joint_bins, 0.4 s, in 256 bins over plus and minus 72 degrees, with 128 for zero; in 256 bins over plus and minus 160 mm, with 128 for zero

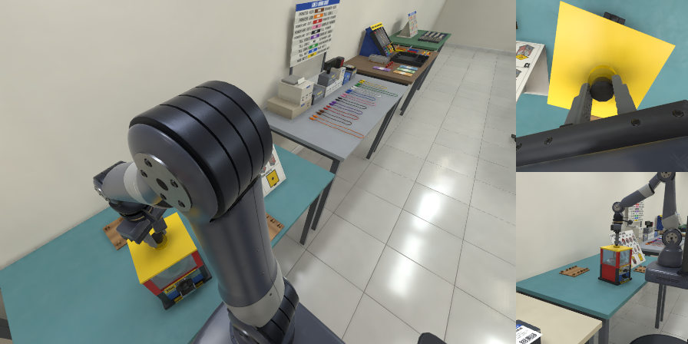R joints -10 15 105 0 60 167, 397 58 1026, 0 0 -100, -39 92 0, 30. Torso joints 531. Base. Camera -5 91 1560, 47 -54 -70, -75 -66 0

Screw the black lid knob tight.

128 128 128 128 128 130 52 128 128 128 128
